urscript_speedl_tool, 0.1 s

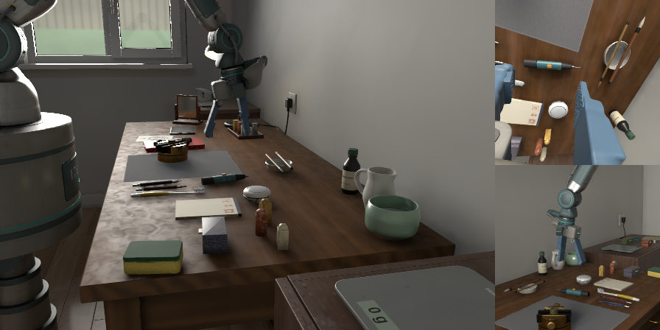R -9 227 1127, 20 98 4, 95 -20 22, 90. Camera 373, 0 28 96, 100 -1 0

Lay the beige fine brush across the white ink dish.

halt
